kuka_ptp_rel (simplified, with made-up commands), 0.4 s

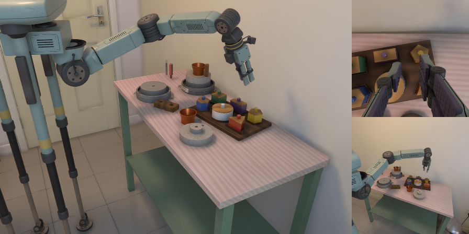R joints -22 112 87 71 94 90 -68, 897 -129 214, 41 14 -90, 33 -94 0, 28. Torso joints 613. Base. Camera 475 -1202 650, 12 87 -48, 99 -14 0

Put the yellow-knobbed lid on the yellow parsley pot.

END
